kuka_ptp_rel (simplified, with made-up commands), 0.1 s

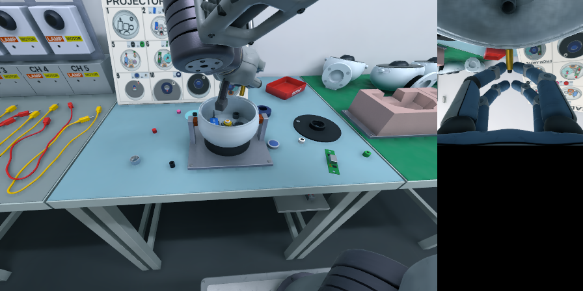R joints -37 -8 131 -74 54 21, 749 88 900, 76 -40 -51, 47 88 0, 8, tips 19 -12 147, 18 12 147, -18 9 145, -18 -8 146. Torso joints 95. Base. Head -4 43. Camera 317 184 1071, 73 -5 -68, -7 -100 0

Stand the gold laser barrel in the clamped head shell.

PTP_REL {A1 -0.44, A2 0.03, A3 0.28, A4 0.29, A5 0.24, A6 0.14}
GRIP(0.0)
